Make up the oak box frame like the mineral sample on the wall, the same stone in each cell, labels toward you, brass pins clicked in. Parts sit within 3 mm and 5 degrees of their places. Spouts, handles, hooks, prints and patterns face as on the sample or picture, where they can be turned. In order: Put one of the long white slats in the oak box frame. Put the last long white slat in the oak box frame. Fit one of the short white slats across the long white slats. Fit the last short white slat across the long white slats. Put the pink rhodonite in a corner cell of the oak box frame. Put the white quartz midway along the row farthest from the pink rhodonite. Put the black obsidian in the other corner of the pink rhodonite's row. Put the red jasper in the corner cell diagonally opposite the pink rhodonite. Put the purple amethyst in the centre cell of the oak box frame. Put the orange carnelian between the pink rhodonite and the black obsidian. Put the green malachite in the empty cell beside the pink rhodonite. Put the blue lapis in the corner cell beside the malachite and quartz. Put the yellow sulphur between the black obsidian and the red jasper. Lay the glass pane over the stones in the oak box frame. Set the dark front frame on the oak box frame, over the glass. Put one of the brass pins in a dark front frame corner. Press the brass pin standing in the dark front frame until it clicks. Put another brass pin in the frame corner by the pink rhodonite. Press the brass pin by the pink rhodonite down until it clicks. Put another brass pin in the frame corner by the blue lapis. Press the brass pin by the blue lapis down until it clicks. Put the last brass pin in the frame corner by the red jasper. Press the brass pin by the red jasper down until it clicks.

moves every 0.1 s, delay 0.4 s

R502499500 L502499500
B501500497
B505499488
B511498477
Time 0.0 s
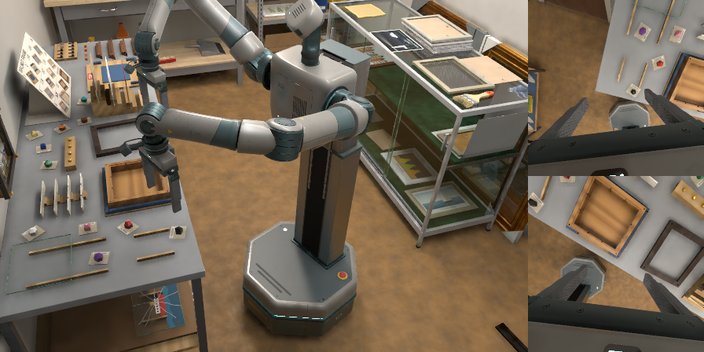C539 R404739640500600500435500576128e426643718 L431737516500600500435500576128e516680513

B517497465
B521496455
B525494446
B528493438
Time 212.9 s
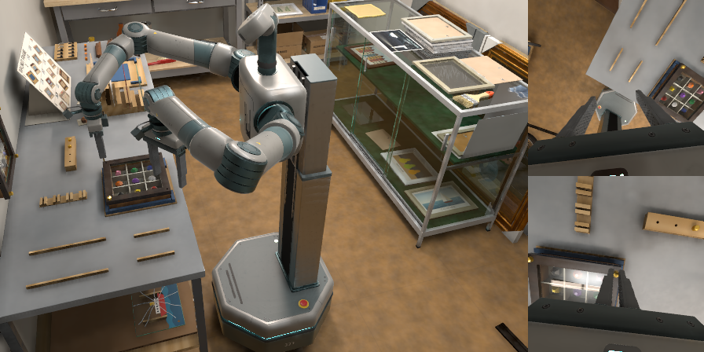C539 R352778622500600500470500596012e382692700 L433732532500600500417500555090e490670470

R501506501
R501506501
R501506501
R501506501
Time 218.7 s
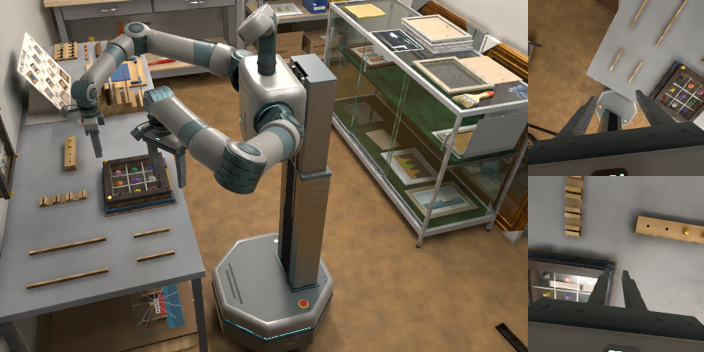C539 R345779628500600500470500596028e382694703 L433732532500600500417500555090e490670470

R451500539
R451500538
R454502536
R467510526
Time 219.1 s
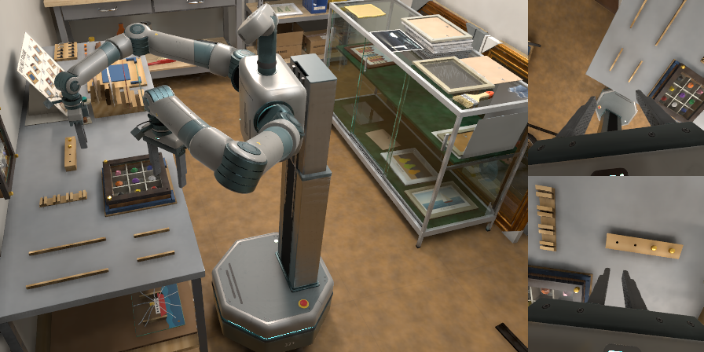C539 R327778642501600500470500596028e382696706 L433732532500600500417500555090e490670470

R481517516
R493515506
hold
hold
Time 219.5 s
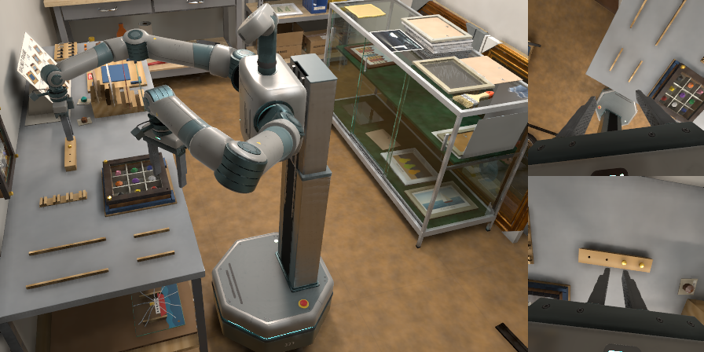C539 R309779655501600499470501596028e381700702 L433732532500600500417500555090e490670470

hold
hold
R502509500
R502519500
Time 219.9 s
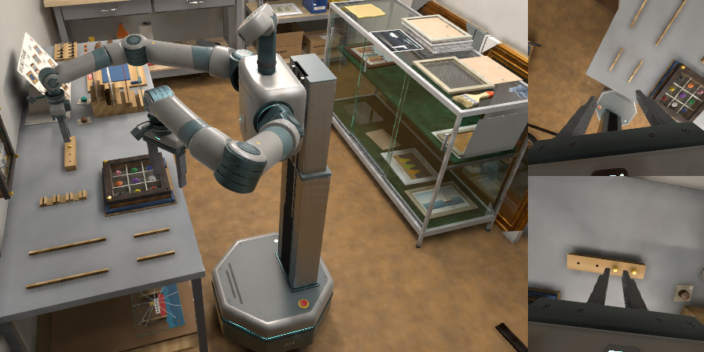C539 R306784658500600500470500595028e380704700 L433732532500600500417500555090e490670470

R502525500
R501522500e498511491
R501514501e499506493
Re498505494
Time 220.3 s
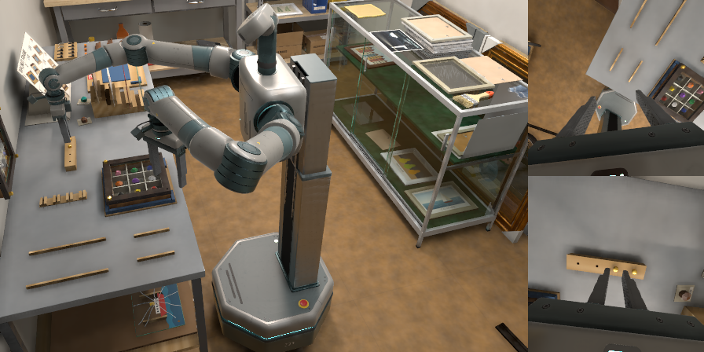C539 R306785658500600500470500596028e380705700 L433732532500600500417500555090e490670470

hold
R502499500
hold
R501500500500500500472
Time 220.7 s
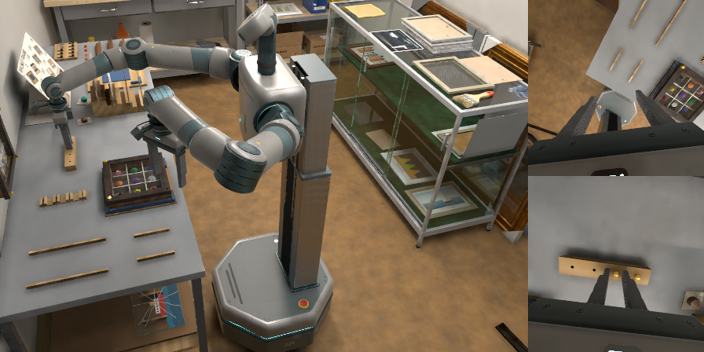C539 R306793658500600500470500596028e380708699 L433732532500600500417500555090e490670470

hold
hold
hold
hold
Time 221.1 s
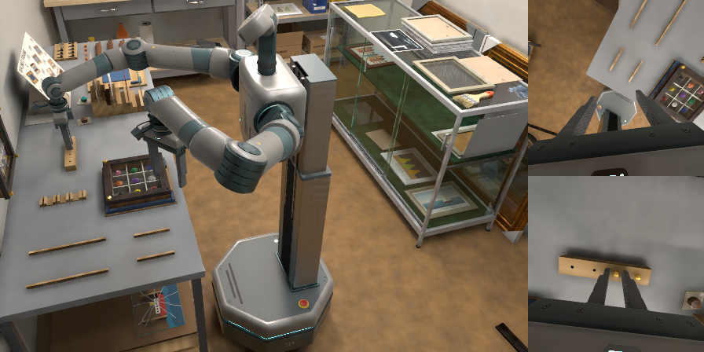C539 R306793658500600500470500596028e380709699 L433732532500600500417500555090e490670470

hold
R502487501
R502474501
R502457501
R505451500e502475500
R521459496e505473513
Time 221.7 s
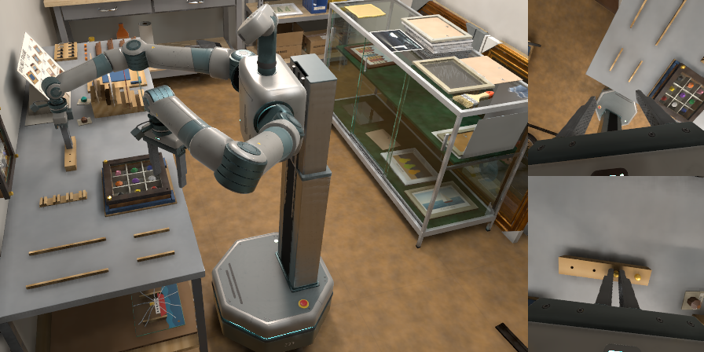C539 R306793658500600500470500596012e380709699 L433732532500600500417500555090e490670470

R541475491
R557490488
R563497487
R565499486e511492529
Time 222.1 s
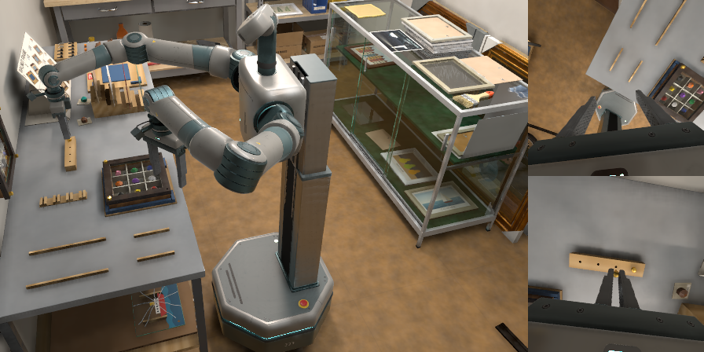C539 R307779657500600500470500596012e380703701 L433732532500600500417500555090e490670470

R566500486e510492524
R567500485e509491519
R567500486
R566500486
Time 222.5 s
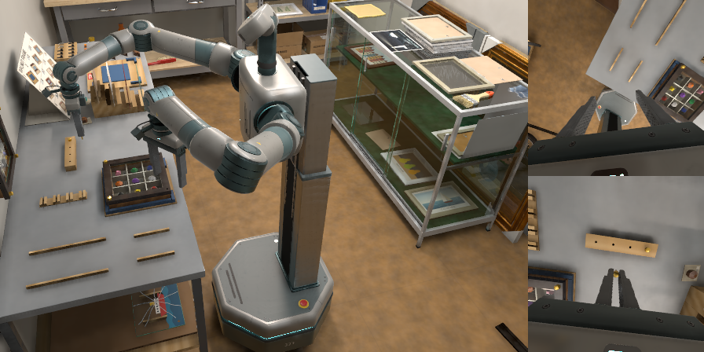C539 R326775653499600501470499596012e384695713 L433732532500600500417500555090e490670470

R566500486
R566500486e503494504
R566500486
R567500485
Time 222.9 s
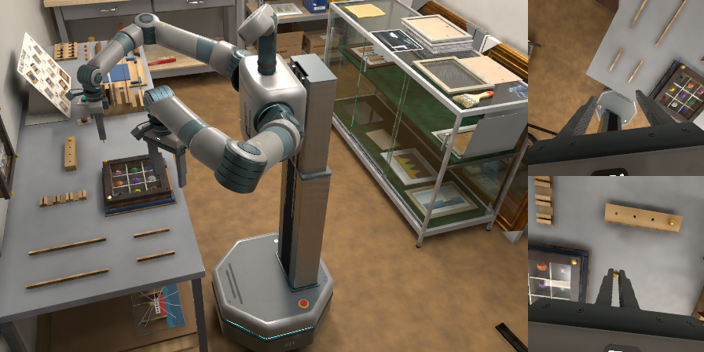C539 R349775648499600500470499596012e388692722 L433732532500600500417500555090e490670470

R567500485
R566500485e496493488
R562501486
R549504489
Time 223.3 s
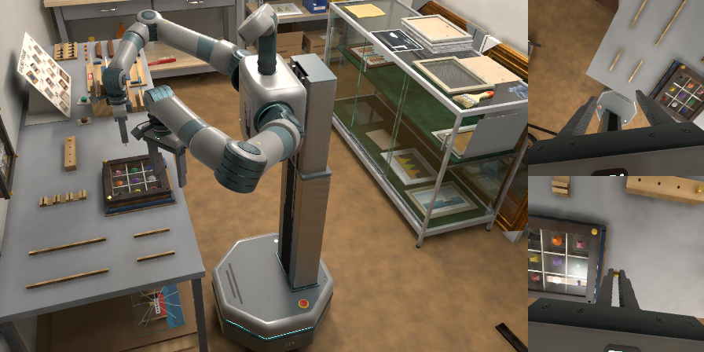C539 R372775643499600500470499596012e390689725 L433732532500600500417500555090e490670470

R534508492
R518508496
hold
hold
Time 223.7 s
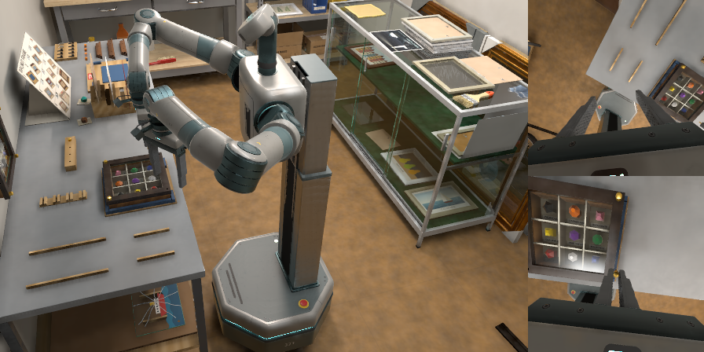C539 R394775638499600500470499596012e389687721 L433732532500600500417500555090e490670470

R501499501
hold
R501499501
R502501501
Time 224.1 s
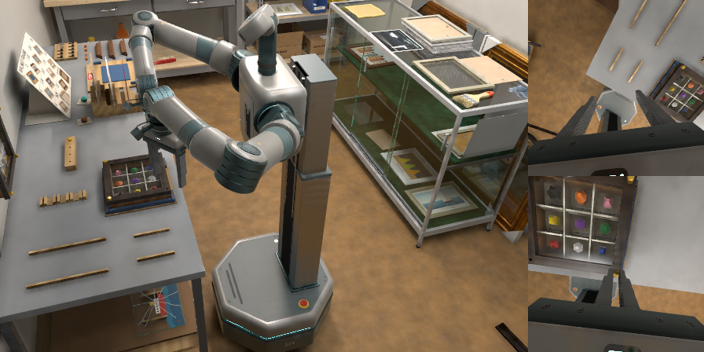C539 R400778637500600500470500596012e388688718 L433732532500600500417500555090e490670470

R504503502
R505504503
R504505502
R503505501
R502506501
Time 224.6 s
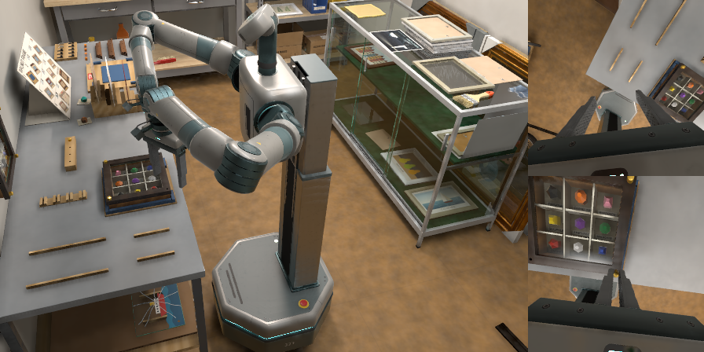C539 R400778637500600500470500596012e388688718 L433732532500600500417500555090e490670470

R501506501
R501507501
R501507501
R501507501
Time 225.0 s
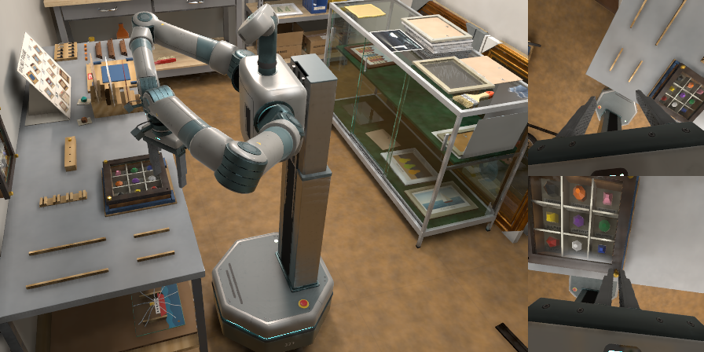C539 R401780637500600500470500596012e387689718 L433732532500600500417500555090e490670470

R501498501
hold
hold
hold
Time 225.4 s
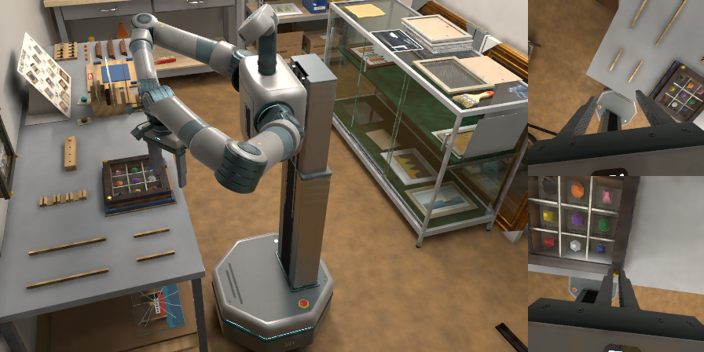C539 R401782637500600500470500596012e387691718 L433732532500600500417500555090e490670470

hold
hold
R501504500
R501510500
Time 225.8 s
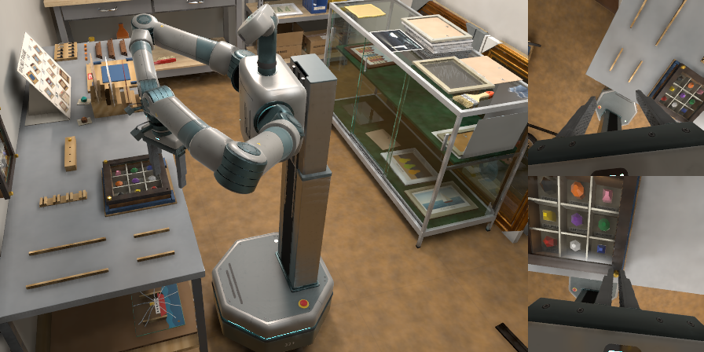C539 R401782637500600500470500596012e387691718 L433732532500600500417500555090e490670470

R501510500
hold
R501503501
hold
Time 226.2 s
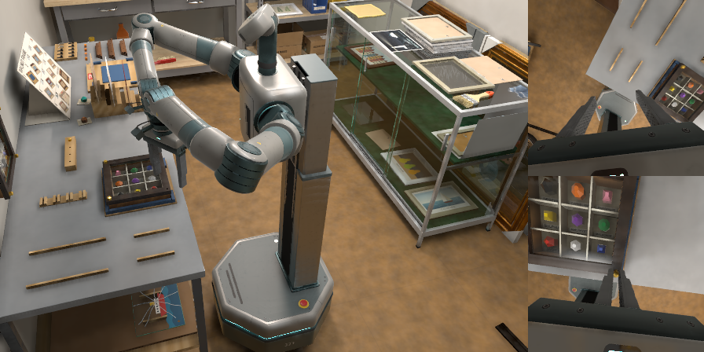C539 R402782638500600500470500596012e387691718 L433732532500600500417500555090e490670470

hold
R501501501
R501499501500500500510
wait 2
R501498501
